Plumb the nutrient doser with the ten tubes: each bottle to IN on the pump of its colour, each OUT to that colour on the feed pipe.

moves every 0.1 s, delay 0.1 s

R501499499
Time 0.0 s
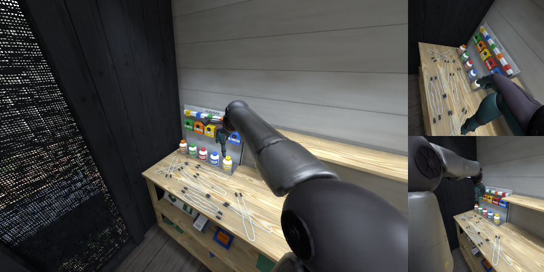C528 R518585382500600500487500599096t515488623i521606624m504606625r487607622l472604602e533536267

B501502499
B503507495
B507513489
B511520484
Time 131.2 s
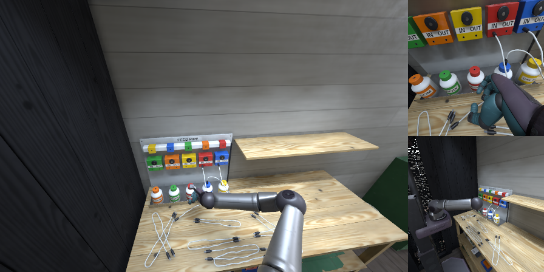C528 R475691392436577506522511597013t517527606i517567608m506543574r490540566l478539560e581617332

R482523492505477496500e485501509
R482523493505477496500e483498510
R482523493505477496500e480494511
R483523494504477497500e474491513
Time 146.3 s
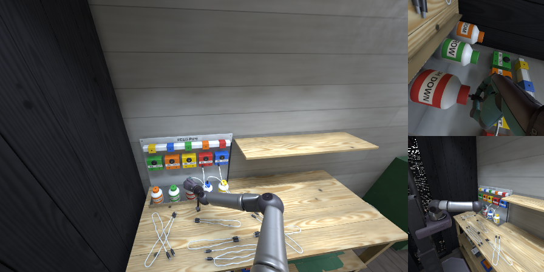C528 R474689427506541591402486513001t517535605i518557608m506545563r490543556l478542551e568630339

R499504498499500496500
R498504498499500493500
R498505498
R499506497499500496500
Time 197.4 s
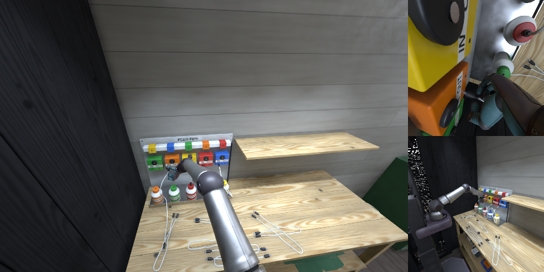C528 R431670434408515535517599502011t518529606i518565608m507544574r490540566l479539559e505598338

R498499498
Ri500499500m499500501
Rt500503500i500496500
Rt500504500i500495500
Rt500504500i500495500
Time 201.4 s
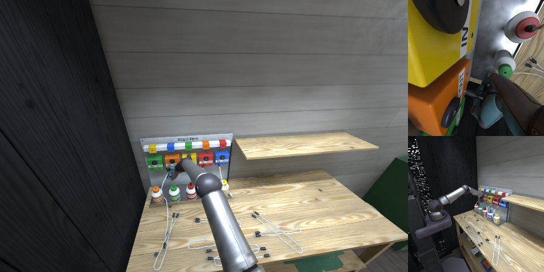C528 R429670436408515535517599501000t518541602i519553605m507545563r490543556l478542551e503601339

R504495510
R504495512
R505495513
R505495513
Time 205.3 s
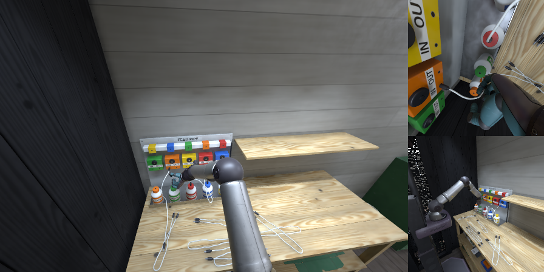C528 R442668414406513531516598508013t517527607i517567608m507544575r490540566l478539560e519578333

R504502476515482502500
R503503478516481503500
R503504479516481503500
R502506479516480503500
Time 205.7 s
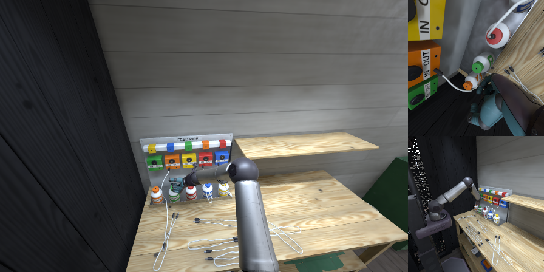C528 R443669405401506513510596527013t517527607i517567608m507544575r490540566l478539560e532580336

R502507479516481503500
R501508479516481503500
R501508480516481503500
R501509480516481503500
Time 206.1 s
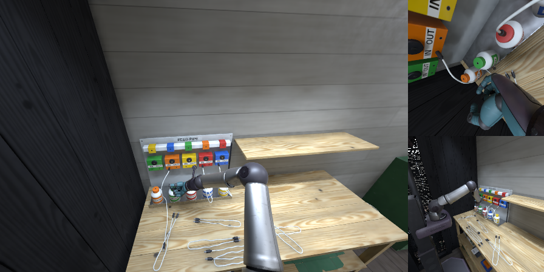C528 R443671397400503491499589545013t517527607i517567608m507544575r490540566l478539560e543588339

R501510481516481503500
R501511481516481503500
R500511482516481503500
R500511482516481503500
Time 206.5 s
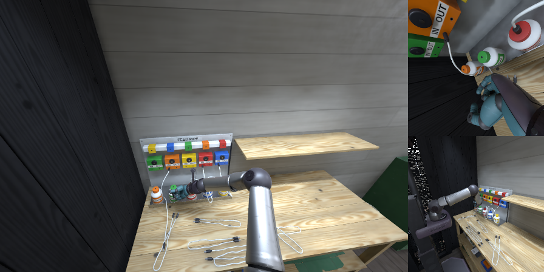C528 R443675390405503470484579559013t517527607i517567608m507544575r490540566l478539560e549596341

R499511482516481503500
R499512482516481503500
R499512482516481503500
R499512482516481503500
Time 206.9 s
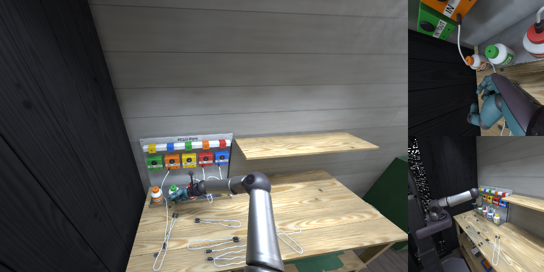C528 R443679384413508451468567567013t517527607i517567608m507544575r490540566l478539560e551604342

R498513482516481502500
R498513482516481502500
R498514482516481502500
R498513483515481503500
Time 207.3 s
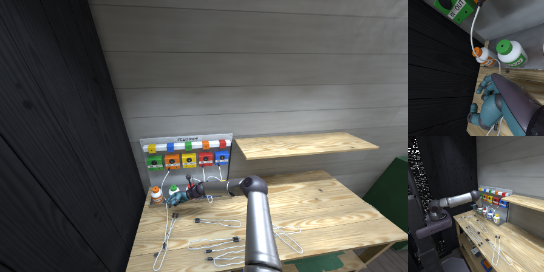C528 R442684377426516435451553569013t517527607i517567608m507544575r490540566l478539560e549610344

R498514483515481503500
R498514483516481503500
R498514483516481503500
R498514483516481503500
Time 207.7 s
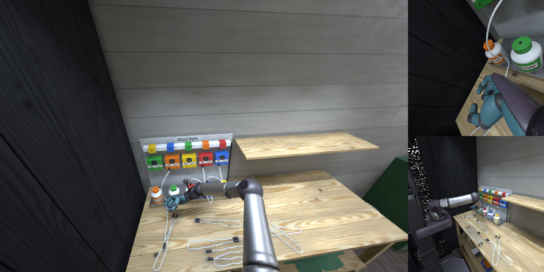C528 R442689371441527424434539565013t517527607i517567608m507544575r490540566l478539560e546615345

R497514484516481503500
R498515484516481502500
R497515484516481502500
R498515483516481502500
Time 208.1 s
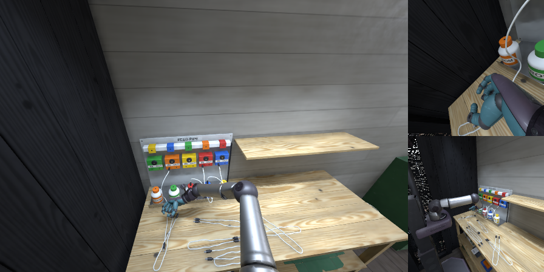C528 R442695366458540419420525554013t517527607i517567608m507544575r490540566l478539560e542619346

R498516483516481503500
R498515484516481503500
R498516485516481503500
R497516484515481503500
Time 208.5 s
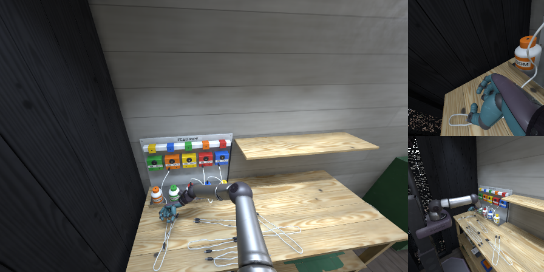C528 R441701361474554420409514539013t517527607i517567608m507544575r490540566l478539560e537621346

R498517485516481503500
R498516485515482502500
R499511490511487502500
R500506494
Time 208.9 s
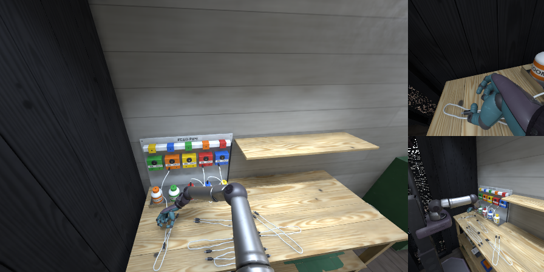C528 R441707356489567427402506520013t517527607i517567608m507544575r490540566l478539560e532623346

hold
hold
R501499499
hold
R500502497503497500500
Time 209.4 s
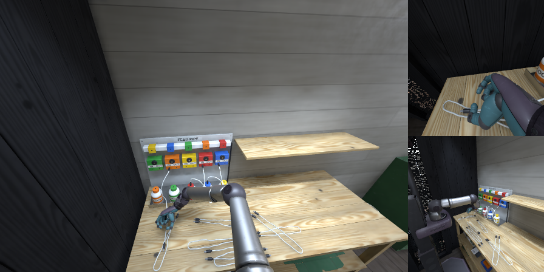C528 R441708356491569429401504516013t517527607i517567608m507544575r490540566l478539560e531623346

R500508493508491501500
R499514489512485502500
R498517487515482503500
R498522487515482502500
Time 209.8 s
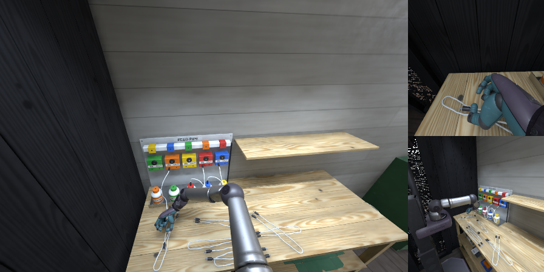C528 R441712354498576434400502506013t517527607i517567608m507544575r490540566l478539560e529623346

R499529488513484502500
R500529489510488502500
hold
R501508497
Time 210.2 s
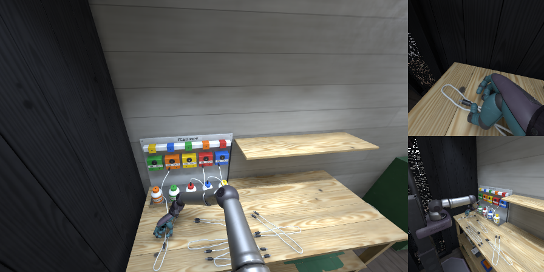C528 R441721351506584446401500489013t517527607i517567608m507544575r490540566l478539560e524626346

hold
hold
hold
R502509489500502500500
R504518480501503500500
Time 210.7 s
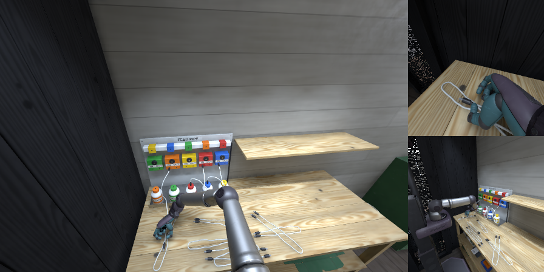C528 R441723350507585447401500487013t517527607i517567608m507544575r490540566l478539560e524627346

R505522479501503500500
R503518486
R502512494
hold
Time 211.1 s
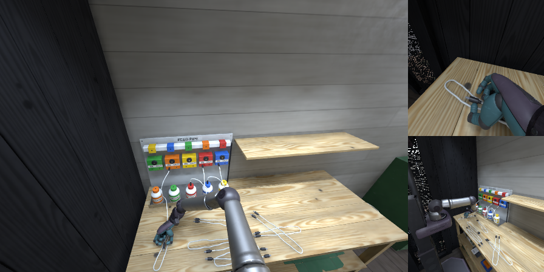C528 R441729345505585448400500490013t517527607i517567608m507544575r490540566l478539560e525629346

R501502499
R501501499
Rt500505500i501495500
hold
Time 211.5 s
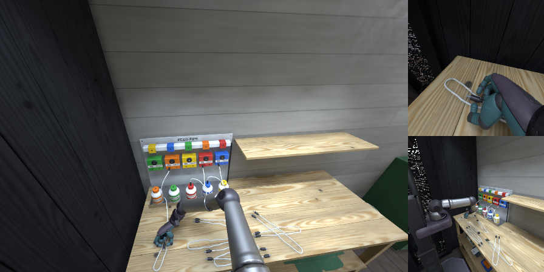C528 R441730345505585448400500490013t518527606i517567608m507544575r490540566l478539560e525630346

hold
Ri500495500
Ri500495500
Rt499498500
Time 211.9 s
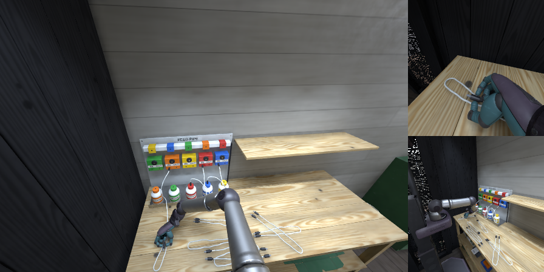C528 R441730345505585448400500490007t519531606i518562608m507544575r490540566l478539560e525631346

Rt499497500i501495500
Ri501495500
Ri501495500
Ri500495500
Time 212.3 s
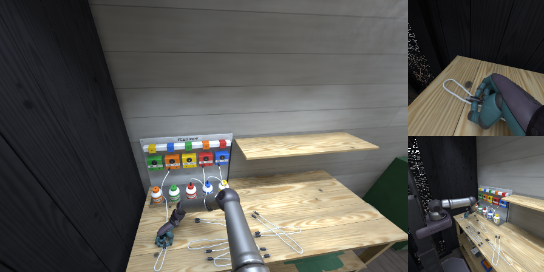C528 R441730345505585448400500490005t518530606i519556608m507544575r490540566l478539560e525631346

Ri500495499
Rt500504499i501496497
Rt501513495i503488492m500500497r500501498l501500498
Rt501521491i504482486r500500497
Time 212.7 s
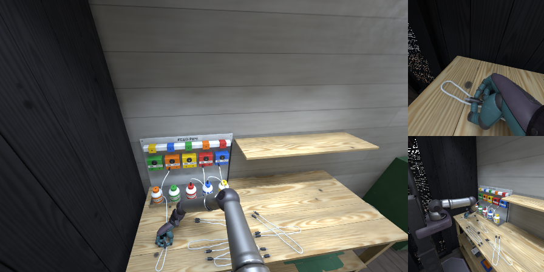C528 R441730345505585448400500490005t518529606i519554609m507544574r490540566l478539560e525631346

R501499500t502522488i505479484m500500497l501500497
R501498501t501522487i505478483m500500497r500500497
R500495503i505477483m500500497r500500497l501500497
R500491507m500500497
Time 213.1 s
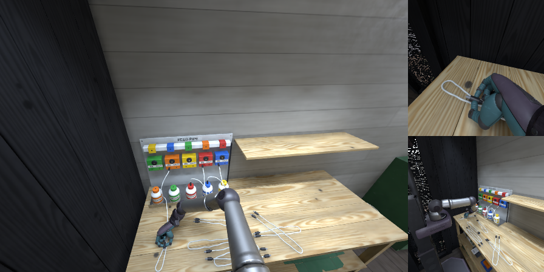C528 R441730345505585448400500490002t519533607i519555609m507544571r490540563l479539557e525630346

R500481510i505477483m500500497r500500497l500500498
R500468511t501516490i504481487m500500497l500500498
R500467508t500512493i503485490m500500497r500501497l500500498
R500476505t500510494i503486491m500500497r500501497l500501498
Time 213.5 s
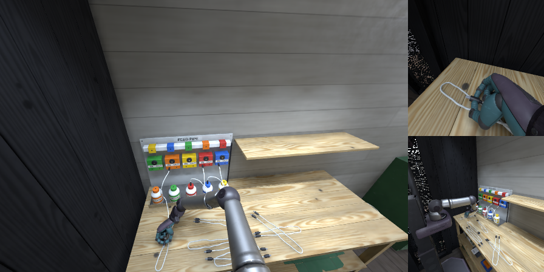C528 R441725347505585448400500490002t518533608i519555610m507544567r490540559l479539554e526627346

R501489501m500500497l500501498
Rr500501498
hold
Rt500511493i503485490m500501499r500502499l500501499
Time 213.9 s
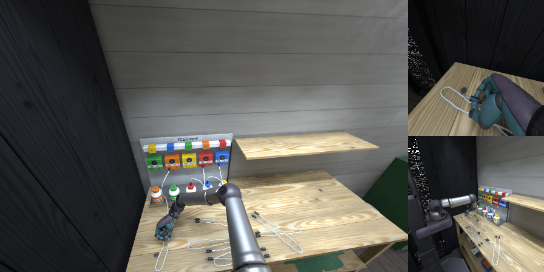C528 R441719349505585448400500491002t518533608i518555610m507544563r490541556l478540552e526623346

R501501499t501514491i504483488
R501510495t502518488i505479484
R502520491t502519488l500501500
R502527488
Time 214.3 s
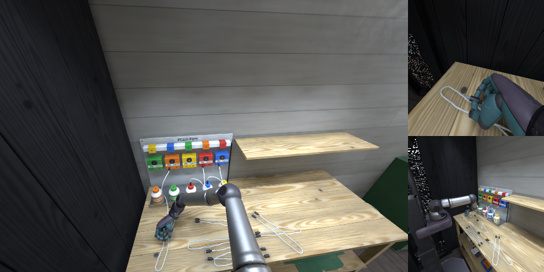C528 R441721348505585448400500490002t518533607i518555610m507545563r490543556l478541551e526624346

R502528488t501515491i504483488
R502520491t500505498i501494497
Rt500499500i500501500l500499500
Rt500496500i500503500
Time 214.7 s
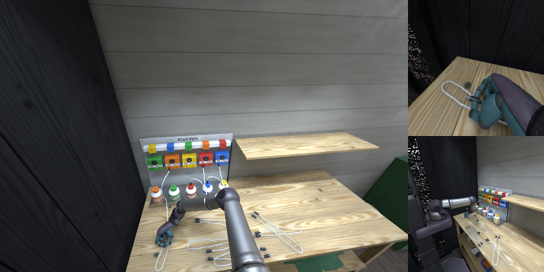C528 R441730345505585448400500490003t518532608i518555610m507545563r490543556l478542551e525630346

Rt500495500i499505500
Rt499489500i498514498m500499505r500498504l500500501
Rt499493500i498515498m500498507r500499504l501498506
Rt499500499i498513498m499499508r500498507l501499504
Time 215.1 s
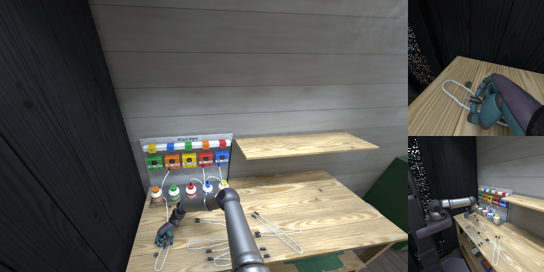C528 R441730345505585448400500490014t518525608i518563608m507544565r490542558l478541551e525630346

Ri500505499m499500506l501498504
Rt499505498i500497500m500500505r500500504l501499503
Rt500502499m500500503r500500502
Ri500496501r500500502
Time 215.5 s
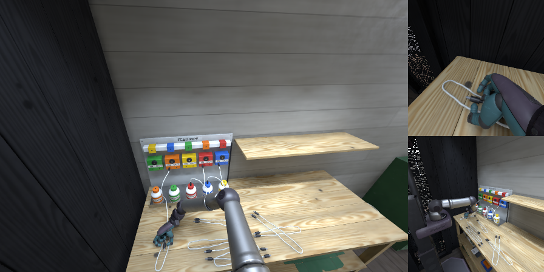C528 R441730345505585448400500490014t517527606i517569607m506543574r490541564l479539557e525630346

Ri500498500l500500502
Rr500500502
hold
R500492505
R499478516
R499472521
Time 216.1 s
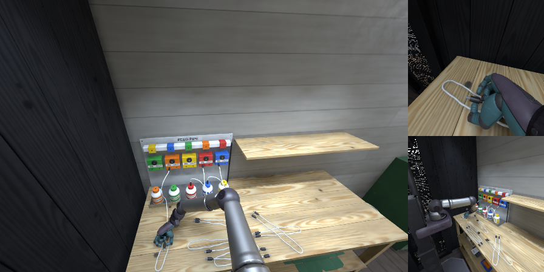C528 R441730345505585448400500490013t517528606i517567608m506543574r490541566l479539559e525630346

R500478515
hold
R501497501
hold
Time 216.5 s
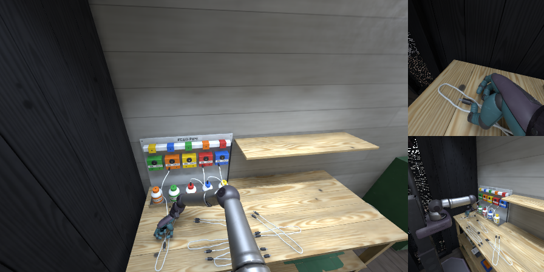C528 R441723350505585448400500490013t517528606i517567608m506543574r490541566l479539559e525626346

hold
R501499499
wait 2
R502509490499498500500
R503518482499496500500
R504522480
